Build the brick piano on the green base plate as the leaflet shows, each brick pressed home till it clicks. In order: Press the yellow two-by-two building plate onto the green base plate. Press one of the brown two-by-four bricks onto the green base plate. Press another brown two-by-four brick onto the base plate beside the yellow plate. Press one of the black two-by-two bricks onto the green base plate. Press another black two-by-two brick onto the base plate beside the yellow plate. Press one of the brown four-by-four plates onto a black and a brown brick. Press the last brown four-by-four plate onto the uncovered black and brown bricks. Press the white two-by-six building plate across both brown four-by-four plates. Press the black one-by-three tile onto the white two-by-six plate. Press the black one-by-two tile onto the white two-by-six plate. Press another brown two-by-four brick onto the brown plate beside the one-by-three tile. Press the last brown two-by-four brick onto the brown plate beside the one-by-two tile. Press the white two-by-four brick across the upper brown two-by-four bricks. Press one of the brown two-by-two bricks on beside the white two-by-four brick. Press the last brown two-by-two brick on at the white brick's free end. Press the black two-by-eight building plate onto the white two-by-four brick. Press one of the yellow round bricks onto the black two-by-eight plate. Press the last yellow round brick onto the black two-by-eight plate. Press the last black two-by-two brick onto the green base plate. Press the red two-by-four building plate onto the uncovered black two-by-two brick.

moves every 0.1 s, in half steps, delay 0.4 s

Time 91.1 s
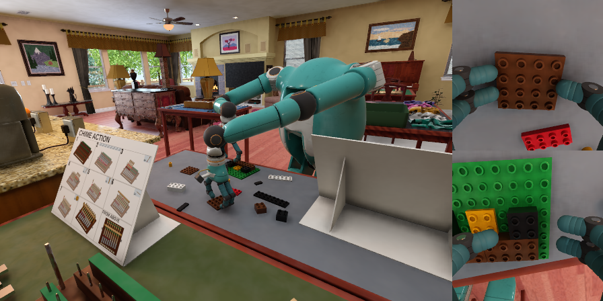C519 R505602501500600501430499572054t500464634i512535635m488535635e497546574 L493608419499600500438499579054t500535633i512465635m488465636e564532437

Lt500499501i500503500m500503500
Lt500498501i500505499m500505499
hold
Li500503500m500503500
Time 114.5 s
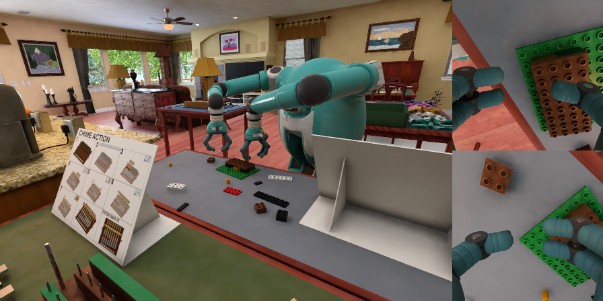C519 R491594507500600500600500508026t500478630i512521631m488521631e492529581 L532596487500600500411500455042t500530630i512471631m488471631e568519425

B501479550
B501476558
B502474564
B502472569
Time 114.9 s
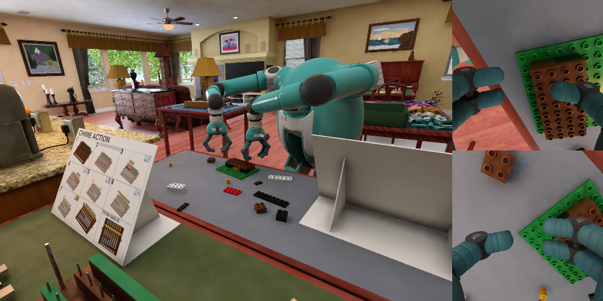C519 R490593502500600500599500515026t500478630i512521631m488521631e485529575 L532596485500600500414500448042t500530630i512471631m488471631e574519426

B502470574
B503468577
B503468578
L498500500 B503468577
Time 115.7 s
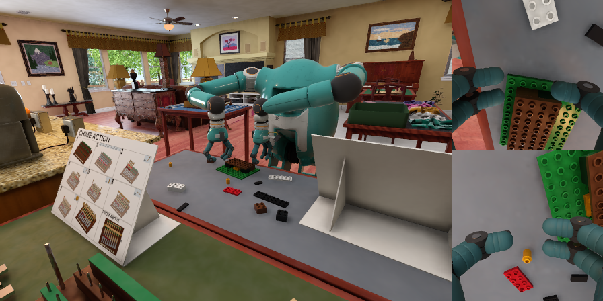C519 R494594473500600500584500554026t500478630i512521631m488521631e459529536 L539596475500600500443500418042t500530630i512471631m488471631e602519439

B501478554
B501481546
B501485537
B501489526
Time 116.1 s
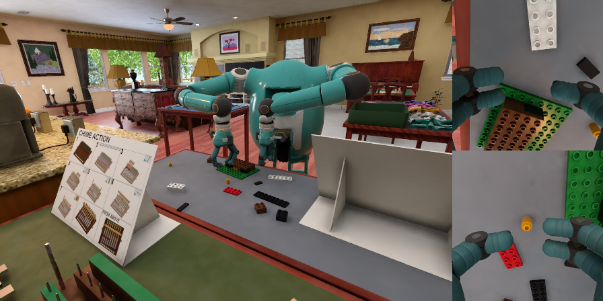C519 R500594460500600500570500571026t500478630i512521631m488521631e452529514 L544596471500600500462500407042t500530630i512471631m488471631e613519449

B500494516
hold
hold
hold
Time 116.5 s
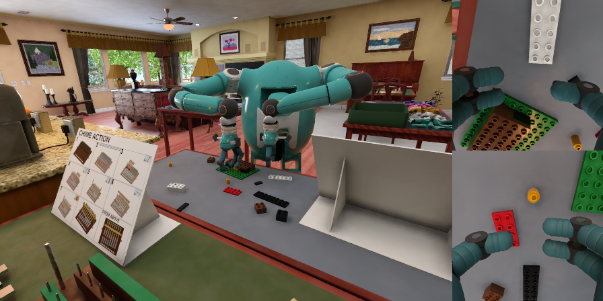C519 R505594452500600500560500580026t500478630i512521631m488521631e451529502 L547596469500600500475500403042t500530630i512471631m488471631e618519456

hold
L500502498
L508504494
L519510488
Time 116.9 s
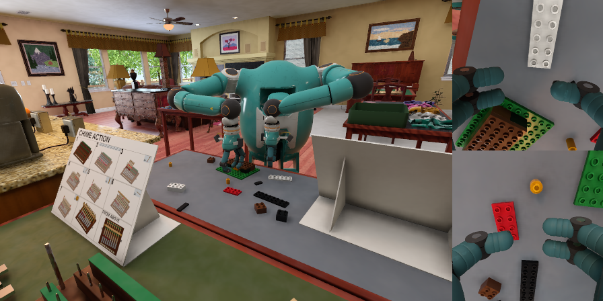C519 R506594451500600500559500581026t500478630i512521631m488521631e451529501 L548596469500600500477500403042t500530630i512471631m488471631e618519456

L534520479500502500500
L541526473
L532528479
L515524489
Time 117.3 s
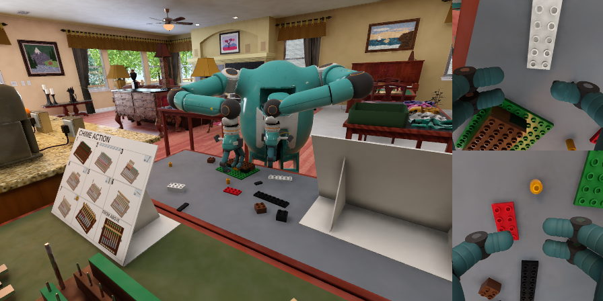C519 R506594451500600500559500581026t500478630i512521631m488521631e451529501 L549597468500600500477500403042t500530630i512471631m488471631e620519456

L505514497
hold
hold
hold
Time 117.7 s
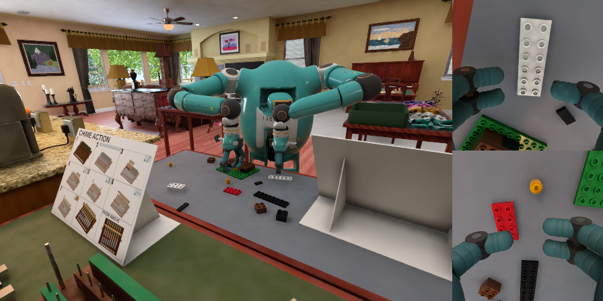C519 R506594451500600500559500581026t500478630i512521631m488521631e451529501 L556602463500600500476500403042t500530630i512471631m488471631e627522456

hold
L498498500
hold
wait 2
L502502498500502500500
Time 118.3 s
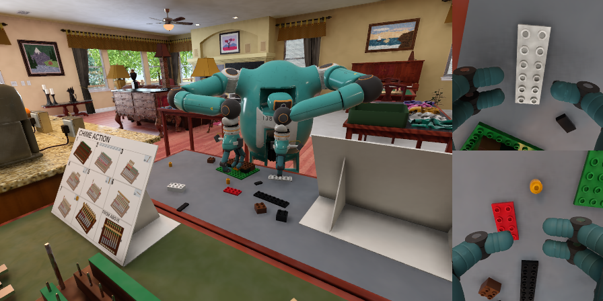C519 R506594451500600500559500581026t500478630i512521631m488521631e451529501 L557603463500600500476500403042t500530630i512471631m488471631e627522456

L505508497
L505518497
L502526498
L500530500
L500532500500502500500
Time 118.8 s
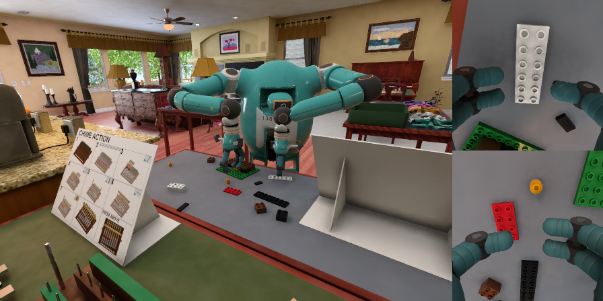C519 R506594451500600500559500581026t500478630i512521631m488521631e451529501 L557604463500600500475500403042t500530630i512471631m488471631e627522456

L500524500
L500514500
hold
Lt500501500
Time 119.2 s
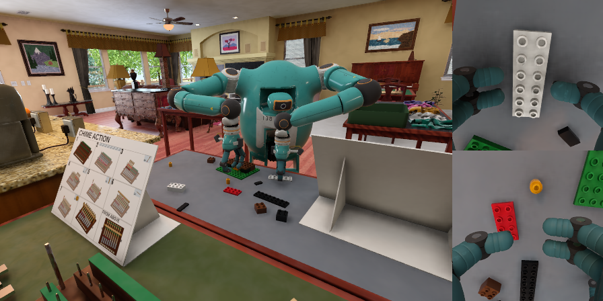C519 R506594451500600500559500581026t500478630i512521631m488521631e451529501 L557610463500600500474500403042t500530630i512471631m488471631e626526457

Lt500495500i500505500m500505500
hold
L500506500m500505500
Li500505500m500505500
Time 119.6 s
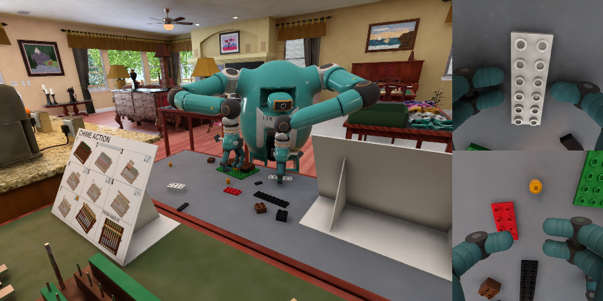C519 R506594451500600500559500581026t500478630i512521631m488521631e451529501 L557611463500600500474500403042t500530629i512471630m488471630e626527457

Lt500498501m500505501
Li500504501m500505501
Lt500497501i500504501m500505501
Lt500501500i500500501m500501500
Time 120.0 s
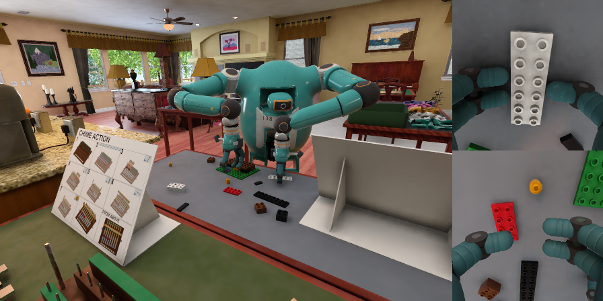C519 R506594451500600500559500581026t500478630i512521631m488521631e451529501 L557611463500600500474500403032t500525629i512476630m488476630e626527457

Lt500497499i500502499m500502499
Lt500493497i500505497m500505497
Lt500490496i500507497m500507497
hold
Lt500490496i500508497m500509497
hold
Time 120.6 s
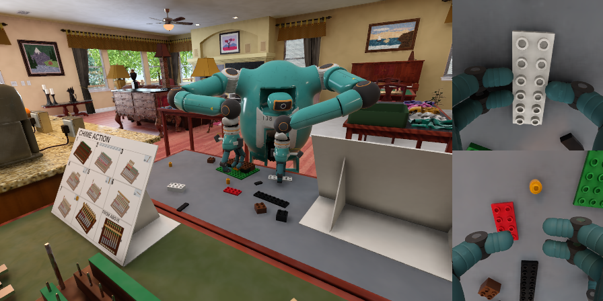C519 R506594451500600500559500581026t500478630i512521631m488521631e451529501 L557611463500600500474500403028t500524629i512480630m488480630e626527457

hold
R493496494500506500500 Li500508498
R482492488500516500500
R469486474500528500500 L502502500
R455484465500542500500 L502500500
R441486454500554500500 L502498500
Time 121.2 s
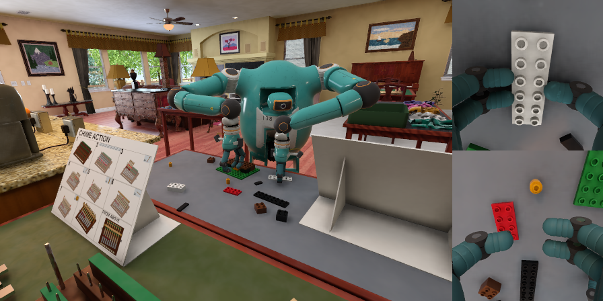C519 R506593451500600500560500580026t500478630i512521631m488521631e451529501 L557611463500600500474500403026t500523628i512480629m488480630e626527457

R430492447500560500500 L502496500
R426502446500562500500 L500494500
R429512445500562500500 L500492500
R431520445500562500500 L500492500
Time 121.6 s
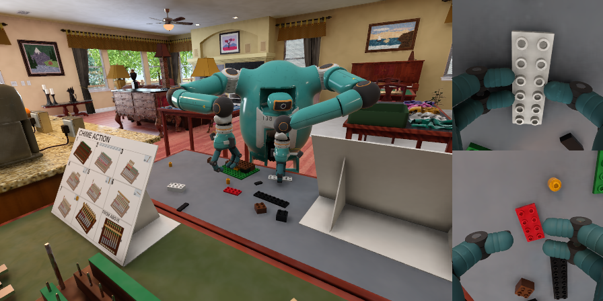C519 R496590443500600500582500558026t500478630i512521631m488521631e450527501 L557611463500600500474500403025t500523629i512481630m488481630e626527457

R430524447500562500500 L500492500
R430526447500564500500 L500494500
R434528448498562502500
R441530454498556502500
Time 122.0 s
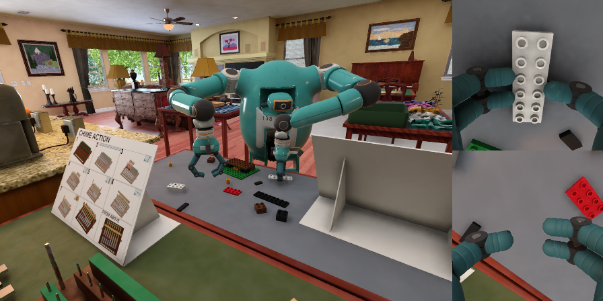C519 R480592431501600500599499514026t500478630i512521631m488521631e452528499 L557609463500600500474500403025t500523629i512481630m488481630e626526457

R453530465500546502500
R472528479500532502500
R488522491500520502500
R497512497
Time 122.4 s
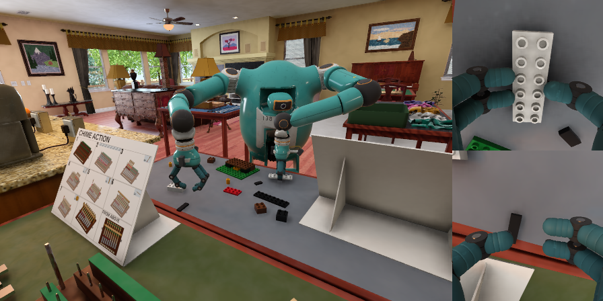C519 R466598420501600500595499467026t500478630i512521631m488521631e460531493 L557609463500600500474500403025t500523629i512481630m488481630e627526457

R500504500500502500500
hold
hold
R500506500
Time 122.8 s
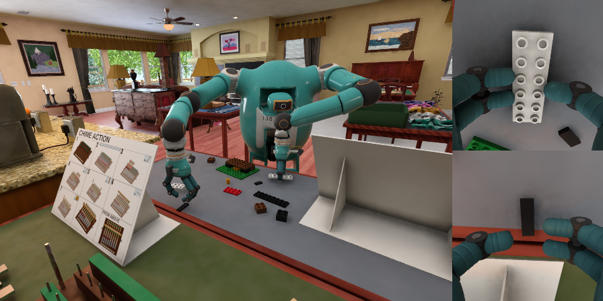C519 R462603417500600500588500452026t500478630i512521631m488521631e465533490 L557609463500600500474500403025t500523629i512481630m488481630e627526457

R500512500
R502522500
R502530502
R500534502498502500500
R500532500
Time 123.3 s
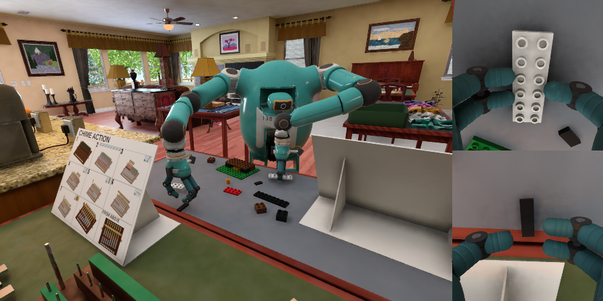C519 R462604417500600500588500452026t500478630i512521631m488521631e465533490 L557609463500600500474500403025t500523629i512481630m488481630e627526457

R502522500
R502514500
hold
hold
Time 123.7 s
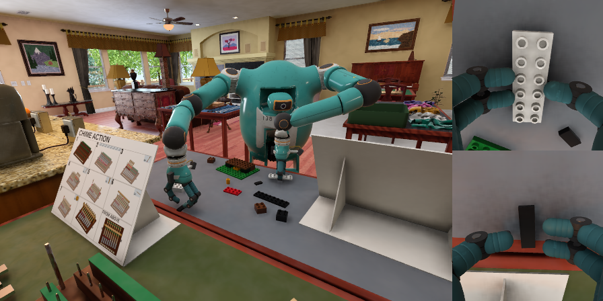C519 R462610417500600500587500451026t500478630i512521631m488521631e467537490 L557609463500600500474500403025t500523629i512481630m488481630e627526457

hold
Rt500505500i500495500m500495500
hold
Ri500495500m500495500
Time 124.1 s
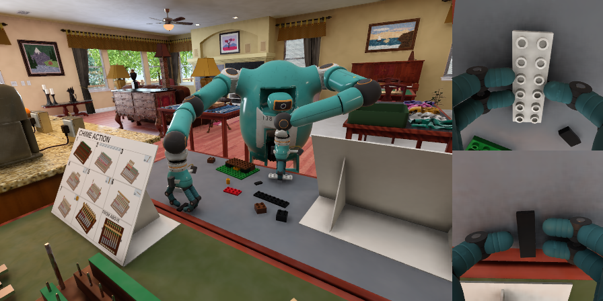C519 R462612417500600499587499451026t500478629i512521630m488521631e467537490 L557609463500600500474500403025t500523629i512481630m488481630e627526457

Rt500502500i500495500m500495500
R500504502t500502500i500495500m500495500
Ri500496500m500495500
Rt500498500i500496500m500495500
Rt500500499i500499500m500499500
